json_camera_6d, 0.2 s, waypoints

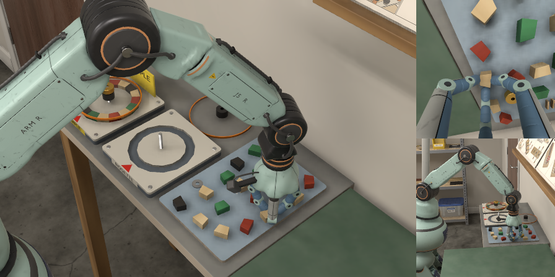R 131 148 1250, 1 72 70, 14 -69 71, 19, tips 0 -19 146, 15 10 145, -13 8 144. Base. Camera 1002, -1 -72 -69
{"arm": {"position": [0.131, 0.148, 1.250], "rotation": [-0.991, -0.089, 0.103, 0.136, -0.691, 0.710], "gripper": 0.019, "thumb": [0.000, -0.019, 0.146], "index": [0.015, 0.010, 0.145], "middle": [-0.013, 0.008, 0.144]}, "base": [0.000, 0.000, 0.000]}

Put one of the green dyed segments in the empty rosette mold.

{"arm": {"position": [0.131, 0.148, 1.250], "rotation": [-0.991, -0.089, 0.104, 0.136, -0.691, 0.710], "gripper": 0.002, "thumb": [0.000, -0.015, 0.145], "index": [0.011, 0.006, 0.144], "middle": [-0.010, 0.006, 0.144]}, "base": [0.000, 0.000, 0.000]}
